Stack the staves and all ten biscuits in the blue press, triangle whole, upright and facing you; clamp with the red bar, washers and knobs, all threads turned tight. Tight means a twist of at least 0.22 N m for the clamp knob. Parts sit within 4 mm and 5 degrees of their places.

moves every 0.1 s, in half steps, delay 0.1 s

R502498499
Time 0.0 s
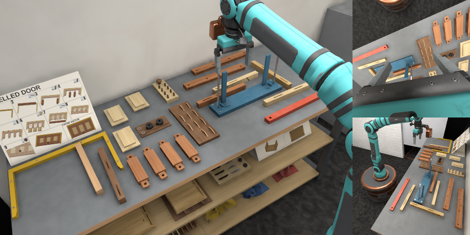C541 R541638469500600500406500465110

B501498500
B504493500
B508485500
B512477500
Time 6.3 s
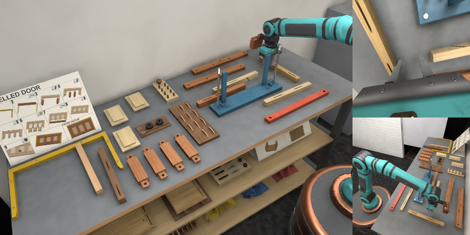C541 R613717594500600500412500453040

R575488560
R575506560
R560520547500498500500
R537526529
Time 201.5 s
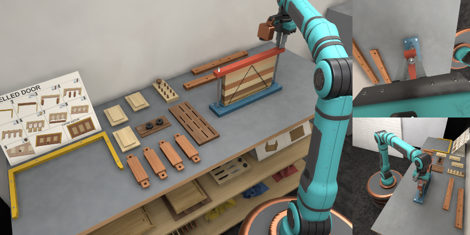C541 R613668560500600500551500414019

hold
hold
hold
R500494497
R500476497
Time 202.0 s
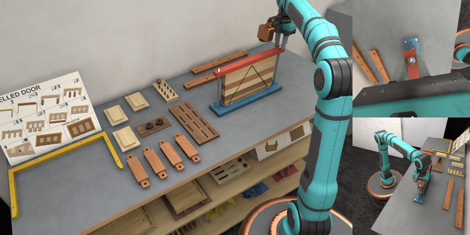C541 R613669560500600500551500414030

R497452497
R487420497
R470400499
R429412496
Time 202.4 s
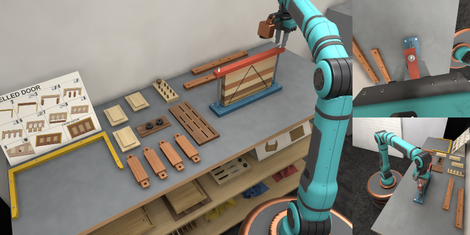C541 R612664560500600500551500414030

R386440494
R350474489
R335498483
R335520476
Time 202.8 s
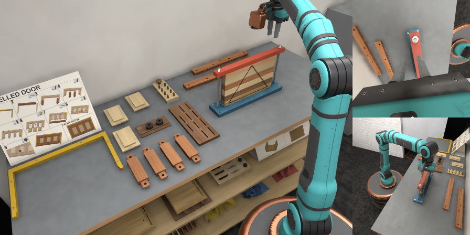C541 R598653559500600500551499414030

R337538469501500502500
R343556461
R348568455
R354578449
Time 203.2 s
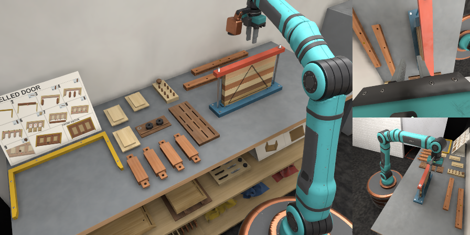C541 R573658556501600500551499414030

R357582447
R358582444
R358578441
R357574437
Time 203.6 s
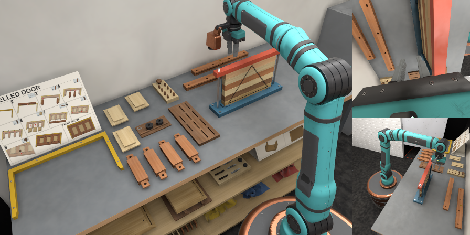C541 R551670548501600500551500414030

R356570433
R356564430
R355560428
R355556428
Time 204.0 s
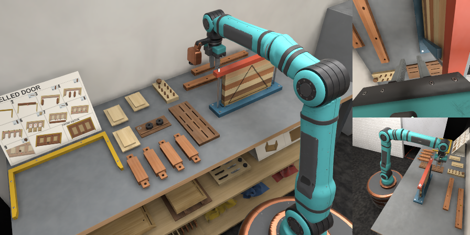C541 R529682539501600500551500414030

R353554427
R352550425
R352548422
R354546421
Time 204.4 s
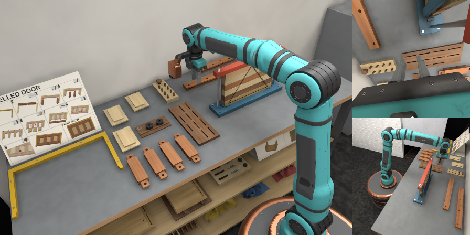C541 R506690528501600500551500414030

R354546421500500503495
R354548424
R354548424
R354548424
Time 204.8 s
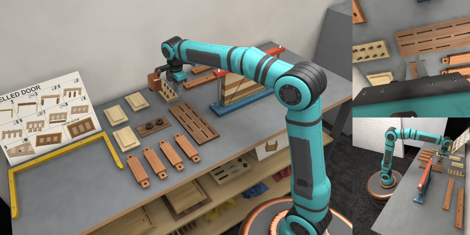C541 R483698516500600500551500414025

R354548424
R355550423
R358554426
R366558429
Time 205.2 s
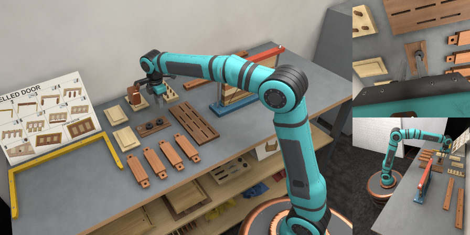C541 R460705504500600500551500414025

R380562436
R409560450
R438552466500500500500
R466534481
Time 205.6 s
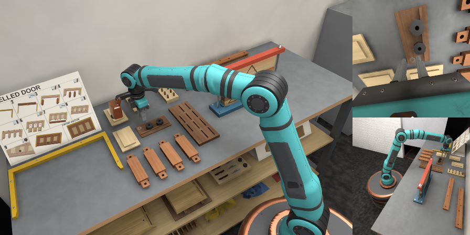C541 R441715494500600500551500414025

R485518492
hold
hold
hold
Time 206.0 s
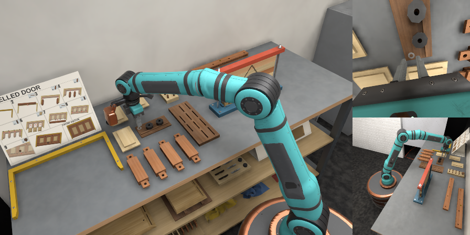C541 R436720492500600500551500414025

hold
hold
R504498499
R506496501
R506496501
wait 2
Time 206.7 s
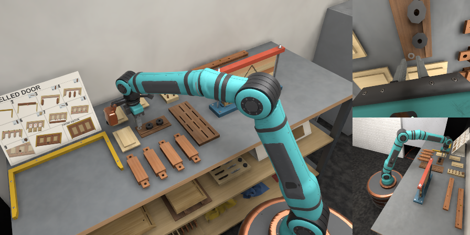C541 R436720492500600500551500414025

hold
R503510500
R503524500
R503536500
R502536499
R503530497
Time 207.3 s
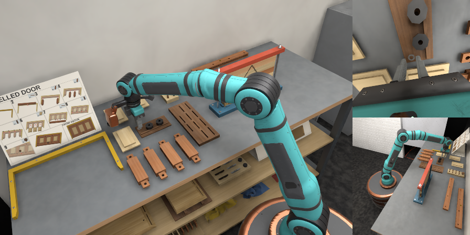C541 R436723492500600500551500414025

R503522497
hold
hold
hold
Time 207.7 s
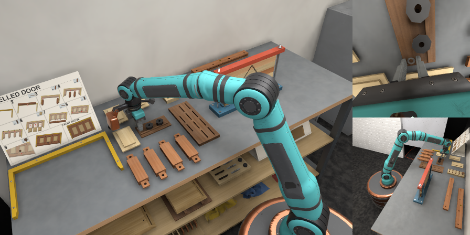C541 R437727492500600500551500414025

R502502499500500500496
hold
hold
R502502499500500500496
hold
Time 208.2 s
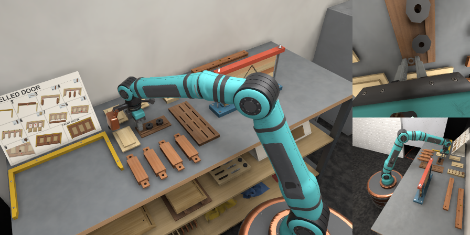C541 R437727492500600500551500414021

R503502500500500500496
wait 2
R502494499
R502480499
R507454502
R517424504
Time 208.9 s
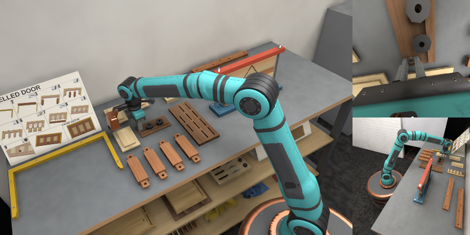C541 R436727492500600500551500414018

R539406512
R566402523
R592406536
R611414543
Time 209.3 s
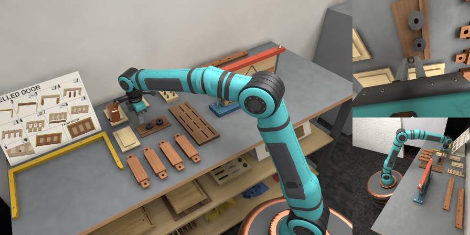C541 R441715494500600500551500414018

R619420544
R624424546
R625428547
R626430546
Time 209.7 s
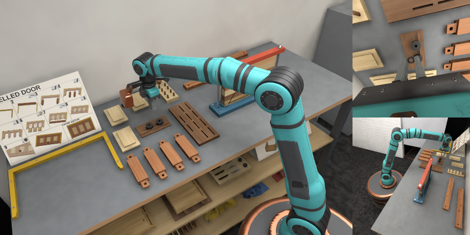C541 R458702501500600500551500414018

R628430545
R628430542
R628426539
R627426535
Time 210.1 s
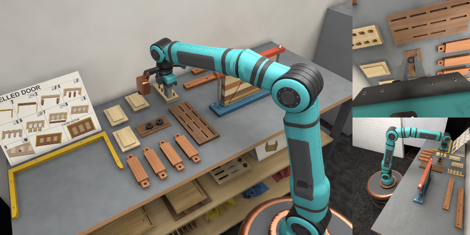C541 R477692508500600500551500414018

R626422530
R625420526
R625416519
R622412513
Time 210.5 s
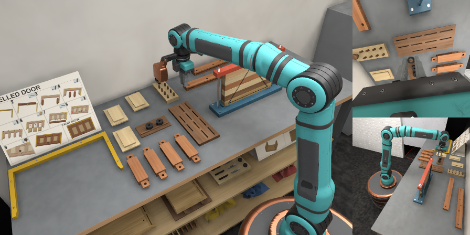C541 R497680513500600500551500414018

R623410507
R623412504
R619424503
R612444501
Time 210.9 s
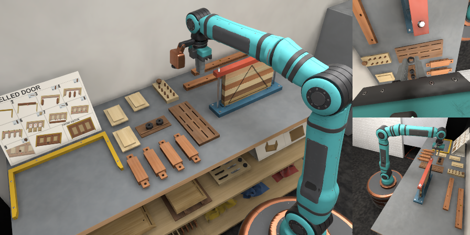C541 R515667515500600500551500414018

R590474498
R558500498
R531516500
hold
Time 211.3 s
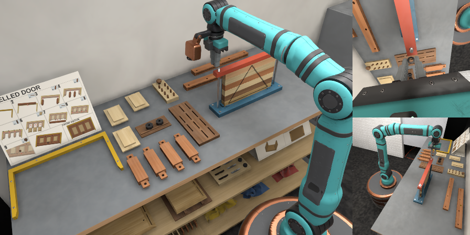C541 R530661516500600500551500414018

R506506498
hold
hold
hold
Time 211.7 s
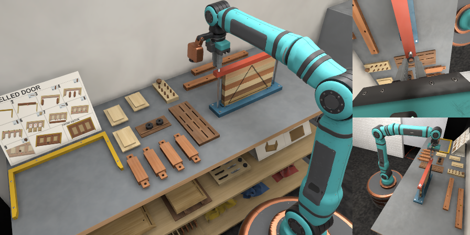C541 R532663516500600500551500414018

hold
R507504502
R512508505
R512512505
R510510502
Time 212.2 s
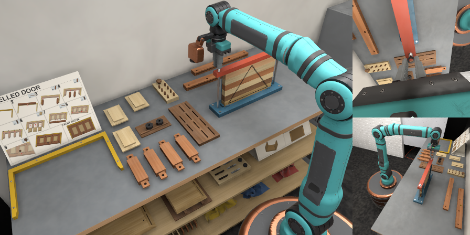C541 R533664516500600500551500414018

R506510501
R503508497
R502510499
R502510499
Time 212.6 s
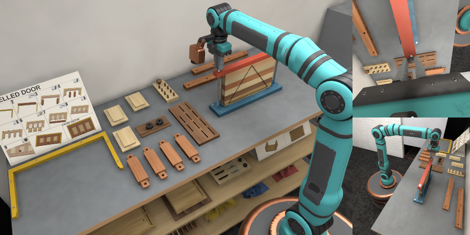C541 R533666516500600500551500414018

hold
hold
hold
hold
R502506499500500500490
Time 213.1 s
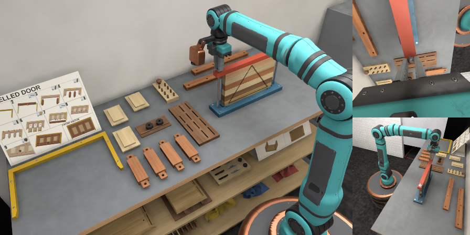C541 R533667517500600500551500414018

R502512499
R502514499
R500508497500500500512
hold
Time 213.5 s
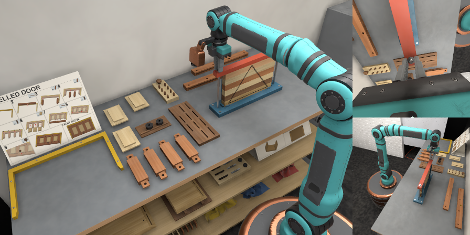C541 R533669517500600500551500414018

hold
hold
R502494499
R502476499
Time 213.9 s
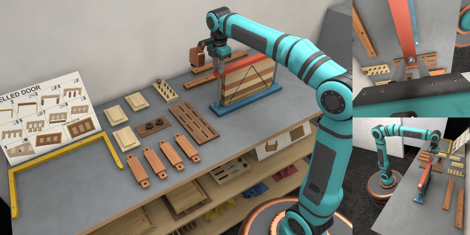C541 R533669516500600500551500414030

R502452499
R491426495
R475418492500498500500
R441460482500492500500
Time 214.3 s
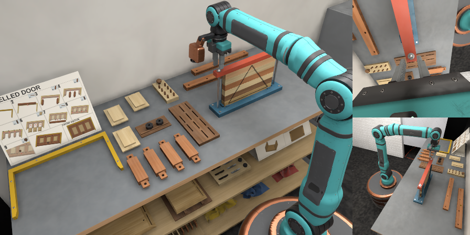C541 R533662516500600500551500414030

R407516473500488500500
R381568466500484500500
R371596464500480500514
R368604464500478503500
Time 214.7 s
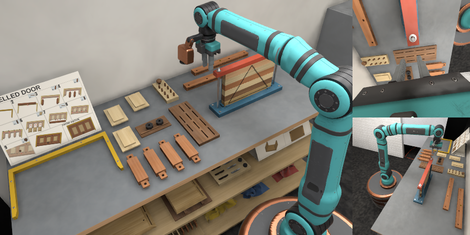C541 R519664513501600500556500417030

R370608462500476503500
R370608462500474503500
R370610462498474501500
R371610464500474500500
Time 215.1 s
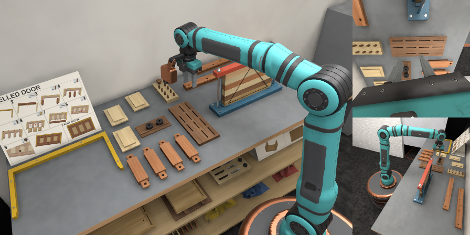C541 R498681507500600500566500425044

R371612464500474500500
R374614464500474503500
R377616464500476503500
R388614468500480503500
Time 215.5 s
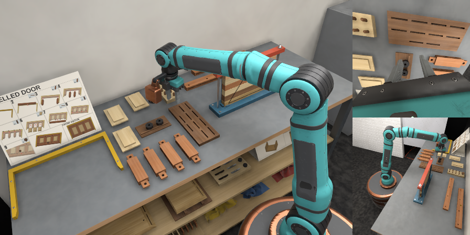C541 R478699502501600500576499435044

R402610472500482503500
R428592479
R453572484500492503500
R477542491
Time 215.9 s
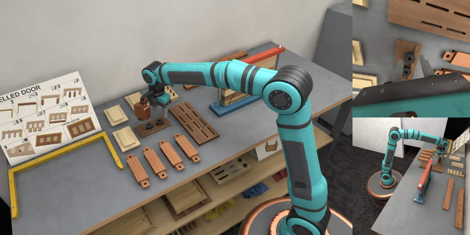C541 R463715498500600500582500442044

R491520495
R499504498500498500500
R502500499
hold
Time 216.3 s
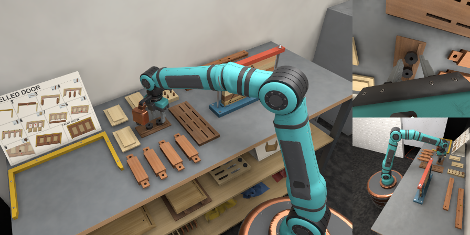C541 R461720497500600500582500443044

hold
R502510499
R502524499
R503530500
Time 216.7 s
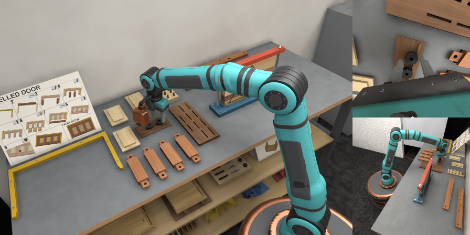C541 R461720497500600500583500444044

R503526500
hold
hold
R502500499
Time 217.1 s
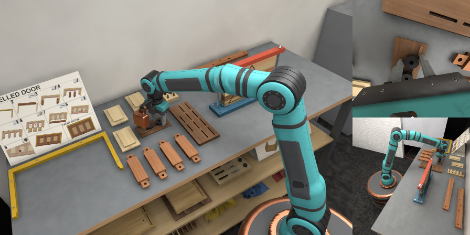C541 R461725497500600500583500444044

R502498499500500500460
R502498499500500500460
R502498499500500500465
hold
R503494497
R503482497
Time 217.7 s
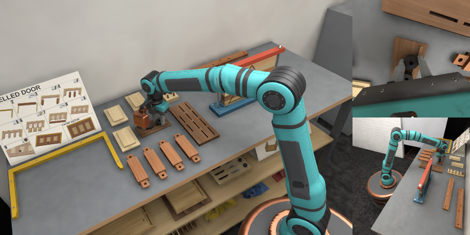C541 R461725497500600500583500444034

R504464499
R514438507501498502500
R528416515
R557404531500496500500
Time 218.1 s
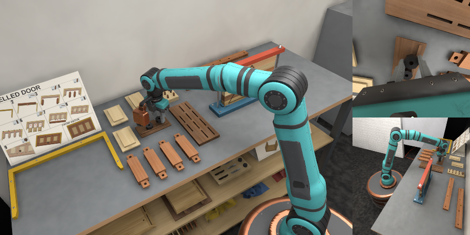C541 R462719498500600500583500444034

R581402545500494500500
R601408556500494500500
R611416562500494500500
R615420563500492500500
